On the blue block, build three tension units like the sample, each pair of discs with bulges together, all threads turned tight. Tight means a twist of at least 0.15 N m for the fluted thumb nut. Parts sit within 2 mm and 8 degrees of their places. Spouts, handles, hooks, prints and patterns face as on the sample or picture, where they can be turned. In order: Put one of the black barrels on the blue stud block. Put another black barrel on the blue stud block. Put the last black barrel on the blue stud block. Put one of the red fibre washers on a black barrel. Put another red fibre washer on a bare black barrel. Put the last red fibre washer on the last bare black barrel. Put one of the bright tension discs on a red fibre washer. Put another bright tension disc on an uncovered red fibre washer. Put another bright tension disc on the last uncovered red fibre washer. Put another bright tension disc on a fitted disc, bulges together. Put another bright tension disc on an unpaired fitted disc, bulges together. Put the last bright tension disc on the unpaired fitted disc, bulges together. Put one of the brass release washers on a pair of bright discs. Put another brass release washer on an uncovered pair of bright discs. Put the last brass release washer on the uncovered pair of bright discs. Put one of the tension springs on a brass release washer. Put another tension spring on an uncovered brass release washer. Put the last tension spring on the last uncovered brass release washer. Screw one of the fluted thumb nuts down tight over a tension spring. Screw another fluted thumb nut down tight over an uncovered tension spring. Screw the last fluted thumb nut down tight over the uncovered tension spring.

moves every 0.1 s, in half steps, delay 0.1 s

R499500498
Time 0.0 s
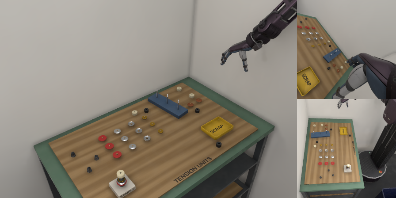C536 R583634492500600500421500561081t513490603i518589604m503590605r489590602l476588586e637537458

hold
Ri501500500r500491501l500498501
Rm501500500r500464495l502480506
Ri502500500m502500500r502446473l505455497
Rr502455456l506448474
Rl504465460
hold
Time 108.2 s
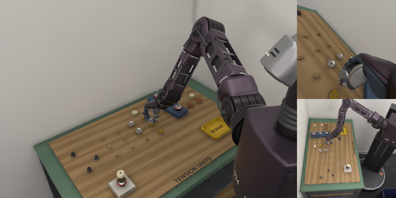C536 R499689477499600500430500572022t513521604i520557605m505556605r492535548l482535543e546586461

R562468586502532499500r500501499
R572468578502532499500e514470489
R579468571502534499500e517474490
R584470564502534499500e529482494
R580480554500532500500e532492499
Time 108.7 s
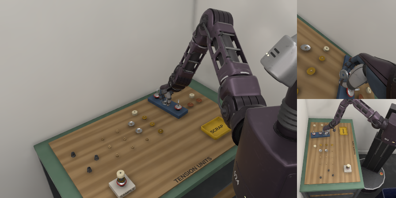C536 R517681498499600500454500589022t513521604i520557605m505556605r492536547l482535543e551578459

R573498542499528498500e526504505
R555512527501524497500e517516508
R529522513502520499500
R511520503502514499500
R502512499
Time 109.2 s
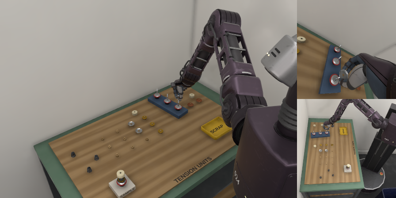C536 R530682507499600500475500597022t513521604i520557605m505556605r492536547l482535543e558579459

hold
hold
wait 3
R497498495
hold
hold
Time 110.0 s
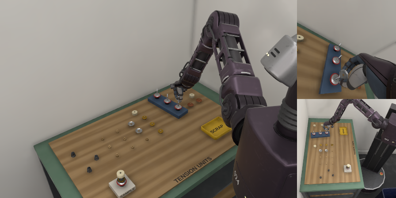C536 R530683507500600500476500597022t513521604i520557605m505556605r492536547l482535543e557580460

R501500497
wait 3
R499502498
R500504500
R500508500
R499510498
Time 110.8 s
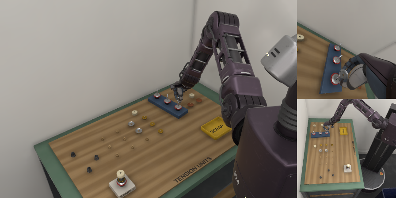C536 R531684507500600500476500597022t513521604i520557605m505556605r492536547l482535543e557581460

R499510498
R501508497
hold
hold
hold
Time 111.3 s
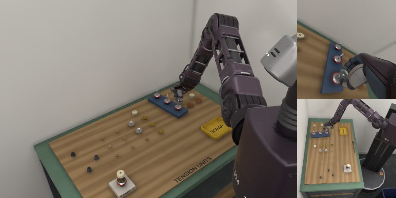C536 R531686507500600500476500597022t513521604i520557605m505556605r492536547l482535543e557583461

R499514498
R499528498
R498534497
R498528497t501510498i499494499m500496499
R499516498t500503500i500498500m500499500
R499504498t500499500i500501500m500502500
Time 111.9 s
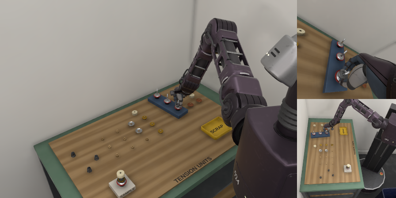C536 R531692507500600500476500597022t512522604i520557605m505555605r492536547l482535543e557588463

R499496498t500497500i500503500m500504500
R499492498t500495500i500505500m500506500
R499480498t501493500i500507500m500508500r500500503l500500502
R498464497t500495500i500505500m500506500r500499503l500499503
R497444495r500499506l500498505
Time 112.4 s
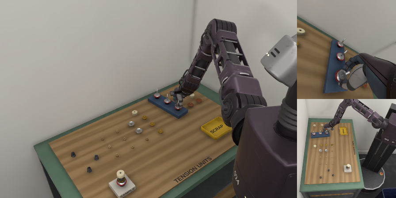C536 R530690507500600500476500597035t513515605i520563606m505563605r492535549l482535544e557585462

R493434493l500499503
R476446480l500500503
R457470465r500500502l500500501
R435496451r500499502l501500502
R419510442r500500501e450506498
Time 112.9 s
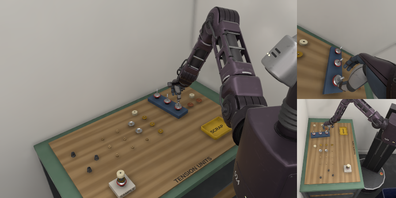C536 R526679503500600500476500597038t512514605i520565606m505565605r492534554l482533548e555576458

R413520436r500500501e447518502
R414522433l500500501
R414524433
R413524436
R413526436
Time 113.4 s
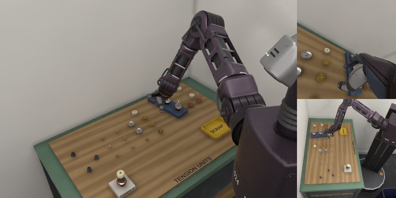C536 R505684488500600500476500597038t512514605i520565606m505565605r492534555l482533550e544581459

R415526438e481576519
R426530445
R442534456
R464532473
R484528486
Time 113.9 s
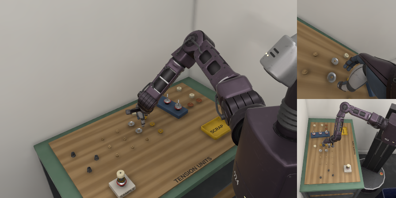C536 R486691474501600500476500597038t512514605i520565606m505565605r492534555l482533550e541602463

hold
R498506497
hold
hold
hold
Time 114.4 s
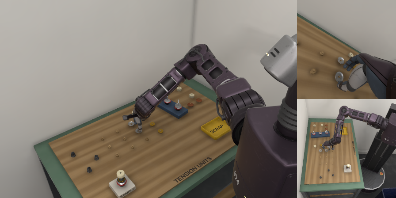C536 R484695472500600500476500597038t512514605i520565606m505565605r492534555l482533550e544612465

R502512499
R502524499
R499530498
R499526498t500505500i500494500m500495500
R501518497
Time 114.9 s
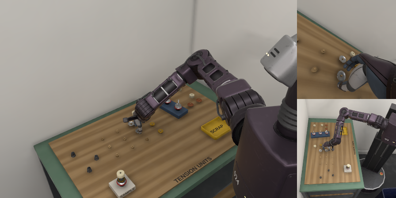C536 R484699473500600500476500597038t512514605i520565606m505565605r492534555l482533550e546619465

R501508497t500505500i500494500
Rt500505500i500494500m500495500
R500502500t500504500i500494500m500496500
Rt500504500i500494500m500495500
Rt500502499i499498499m501500500
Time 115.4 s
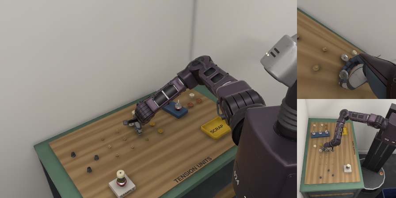C536 R484702473500600500476500597025t512520605i520557606m505558605r492534555l482533550e547623464

R501500497t501508498i499496498m500498499r500500499l500500499
Rt501514497i499494498m500496498r500500497l500500498
Rt502516496i499492498m499494498
Rt501515496m500494498l501500498
Ri498492498m500492498r500500498l501501498
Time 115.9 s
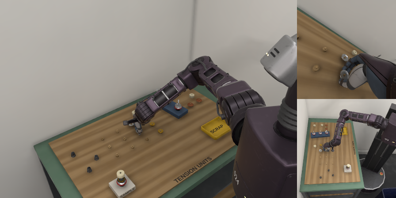C536 R484702473500600500476500597022t513522604i520555605m505558605r492534553l482533548e547623464

Rr500500498
Rr500500498l500500498
R502498499
Rr500500498l500500498
R503500498
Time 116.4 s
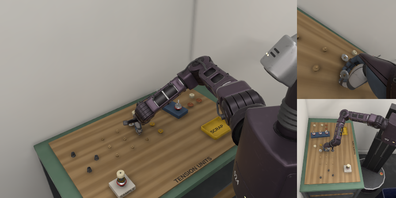C536 R484702473500600500476500597022t513522604i520555605m505557605r492534551l482533546e547623464

Rt500512497i499493498m500494498r499500498l500500498
Rt499510498i499494499m500495498r499501498l500501498
Rt499511497i499493498
R502494499t499514497i499492498m500493498
R502488499t499515496m499493497r500501499
R501476502
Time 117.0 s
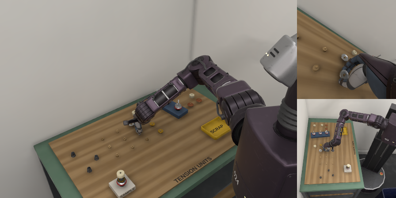C536 R484702473500600500476500597022t513522604i520555606m505557605r491535548l482535543e547623464

R502466503500504500500r500501499
R506458522500506500500
R512454549500510500500
R520454575500512500500
R530458590500514500500
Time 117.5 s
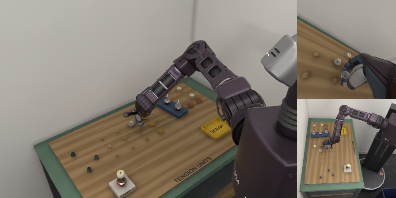C536 R486694478500600500480500598020t511523604i520552605m504558605r491536547l482535543e541606464

R542462594500514500500
R551466591500512500500
R557466585500512500500
R565466580502514499500
R573468573502514499500e504468491
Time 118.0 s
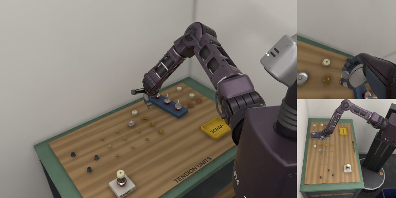C536 R496685501499600499491500600020t511523604i520552605m504558605r491536547l482535543e540590461

R579472567502514499500t502513496m501491497
R578484558500512500500
R571498543500512500500
R553512529502510499500
R530520514502508499500
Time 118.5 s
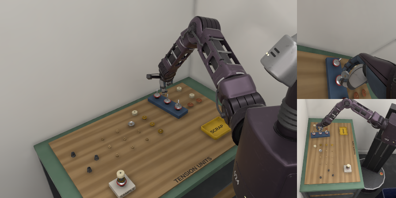C536 R514680517499600500502500600020t512523604i520552605m506557605r491536547l482535543e543584460

R511520503
R503510498500502500500
hold
hold
hold
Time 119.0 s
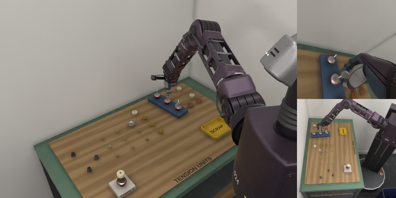C536 R519683520499600500506500600020t512523604i520552605m506557605r491536547l482535543e543587461

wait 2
R496500498
R493502497501502497500
R489502497
R491504496
R493504497
R499506498
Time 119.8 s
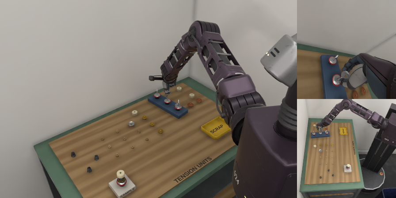C536 R517684520501600500507500600020t512523604i520552605m506557605r491536547l482535543e543588461

R501508497
R501508497i499496499m499491497
R501508497
R501506497
hold
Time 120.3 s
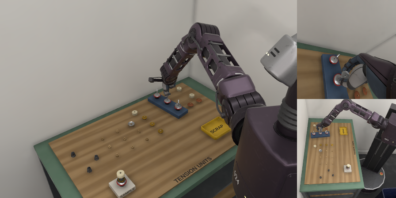C536 R517686520501600500507500600020t512523604i520553605m505557605r491536547l482535543e543591462

hold
hold
hold
R501514497
R501528497
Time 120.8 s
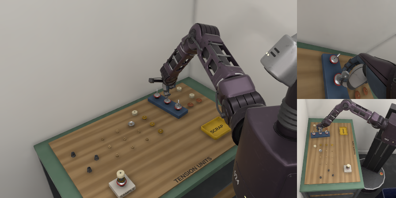C536 R517686520501600500507500600020t513523604i520553605m505557605r491536547l482535543e543591462

R501534497
R499528498t501510498i500497499m500493498
R501516497t500503499i500499499m500498499
Rt500499500i500501500m500501500
R500496496t500497500i500503500m500503500
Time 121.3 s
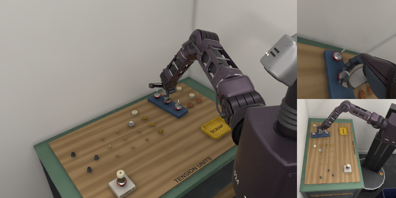C536 R517693520501600500507500600021t513522604i520553605m505558605r491536547l482535543e544597463

R498492497t500495500i500505500m500505500
R499478498t500492500i500512500m500508500r500499503l500500502
R499462498500498500500t500494500i500509500m500505500l500499503
R496444498500496500500m500502500r500498506l500498505
R488436500500494500500r500499503l500499503e488454484
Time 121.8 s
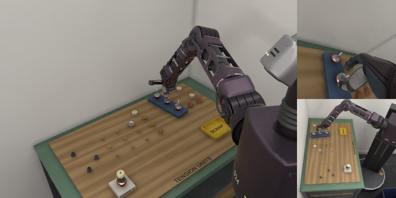C536 R516688520501600500506500600038t513514604i520564605m505566605r492535549l482534545e544593463

R460448511500492500500l500500503
R428468521501492497500r500500502l501500501
R401490523499490498500r500499502l501500501
R392504519500488500500r500500502l500500501
R409510509501490502500r500500502l500500501e511616521
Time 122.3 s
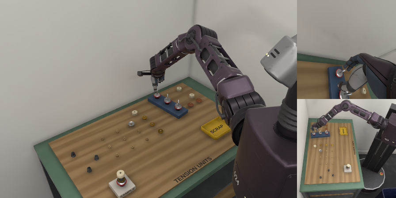C536 R501679524501600500499500600038t513514604i520564605m505565605r492533554l482533548e541593462

R432510500501494502500l500500501
R446508496501496502500e515648498
R449514487503496501500
R431522456503492501500l500500501
R425524428503490501500
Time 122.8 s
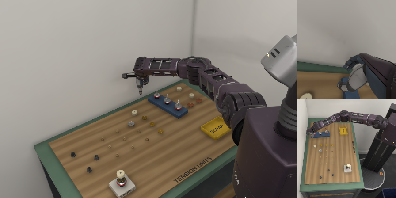C536 R484682523501600500494500600038t513514604i520564605m505565605r492534555l482533549e543624463

R441522407501488502500
R465520394501488502500
R490522389500490500500
R503524390500490500500
R508528403498490501500
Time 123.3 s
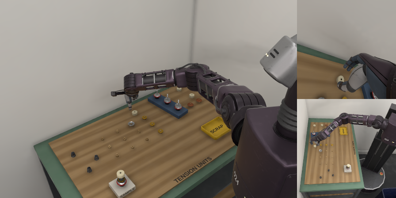C536 R473688499501600501484499599038t513514604i520564605m505565605r492534555l482533550e542629462

R510530421498490501500
R509530450
R507524472499496498500
R503514489
R501504497500498500500
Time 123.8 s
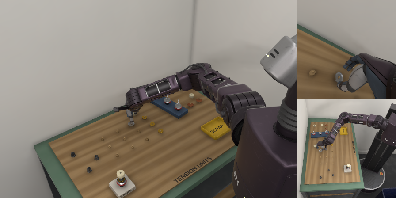C536 R475695485501600501478500598038t513514604i520564605m505565605r492534555l482533550e545629463

hold
hold
R501510497
R502522496
R502528496498498501500
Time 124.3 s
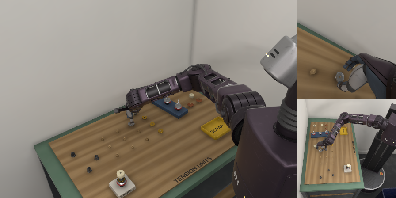C536 R475697485501600501478499597038t513514604i520564605m505565605r492534555l482533550e545630463

R502522499t500505500i500495500m501495500
R502514499
R501506497
R499502498t500503500i500496500m500495500
R499502498t500503500i500496500m500495500
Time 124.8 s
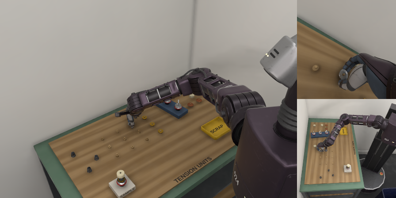C536 R475701485500600500477500597029t513518604i520560605m506560605r492534555l482533550e545634462

Rt500503500i500496500m500495500
Rt500503500i500495500m499500500
Ri500499500m500498500
Rt501508498i499497499m500496498r500500498l501500498
Rt501512497i499495498m500493497
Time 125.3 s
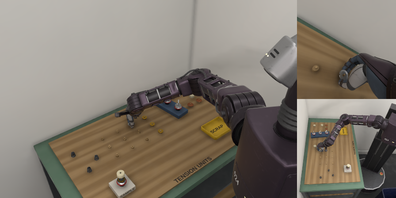C536 R475702485500600500477500597025t513520604i520557606m505557606r492534555l482533550e545634461

Rt501509498i499495499m500495498r500500497
Rt501510498i499494499m500494499l501500498
R501494497r500500498
R501486497r500500498l500500498
R500476500500498500500m499494498r500500498l500500498
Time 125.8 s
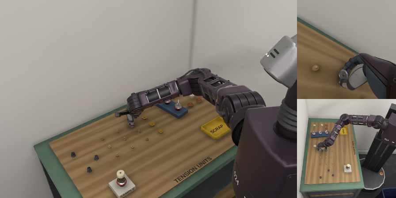C536 R475701485500600500477500597023t513521604i520557605m506556606r492534552l483533547e545634462

R500466504500494500500
R505460523500490500500r500500498l500500498
R510456550500488500500
R517456574500484500500i499494498r500501498l500501498e477376509
R525460586500482500500t501511497
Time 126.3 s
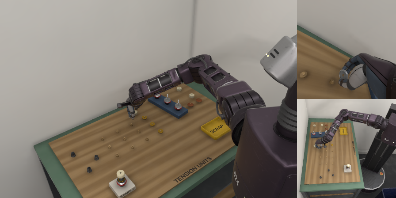C536 R476693492500600500470500595022t513521604i520556605m505555605r492533549l482533545e546622464

R532462591500482500500t501513497i499493498
R541464590500482500500t501514496i499492498m500494497r500501499l500501499
R552464588500482500500
R559464581500482500500
R567466574501482502500r499501499
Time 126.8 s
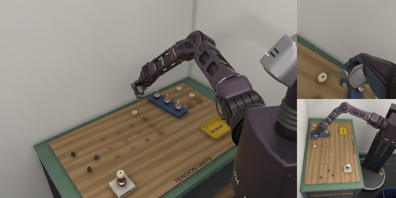C536 R486684515501600499455501589022t513521604i520556605m505555605r492535548l482535543e541599463

R572472568501482502500
R573482558502482499500
R567502543501484497500
R553514529502486499500
R529524513500488500500
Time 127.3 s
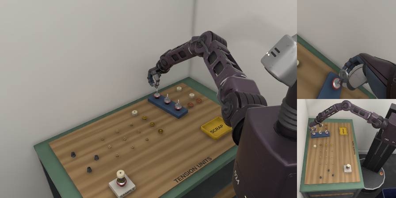C536 R504680531500600500443500582022t513521604i520556605m505555605r491536547l482535543e551600465

R511520503500490500500
hold
hold
hold
hold
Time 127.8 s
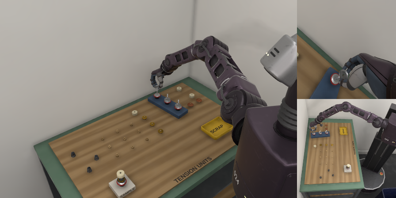C536 R506683532499600500438500579022t513521604i520556605m505555605r491536547l482535543e553605466

hold
hold
R499498494
Rt500514497m501495499r500501500
hold
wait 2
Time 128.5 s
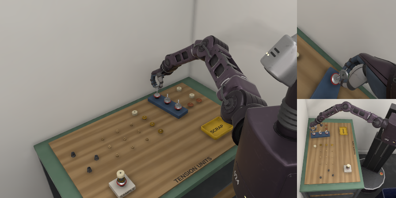C536 R506683532499600500438500579022t512521604i520556605m505556605r491536547l482535543e553605466

hold
R499500498m499493498
R497502499
R499504498
R498506497
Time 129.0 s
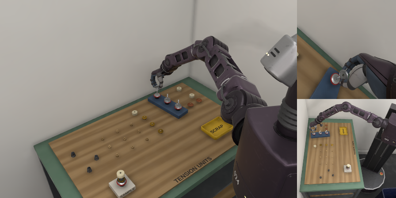C536 R506683532500600500438500579022t511521604i520556605m505556606r491536547l482535543e553606466

R498506497t503514496m500493497
R498506497
R500506496
R500506496
hold
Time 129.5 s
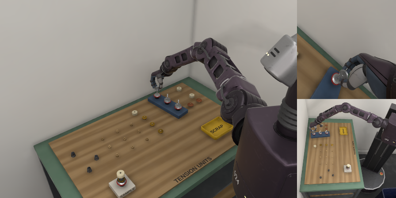C536 R506685532499600500438500579022t512521604i520556605m505555605r491536547l482535543e552607466

hold
hold
R500512496
R498528497
R498534497
R498530497t501511497i499494498m500496498
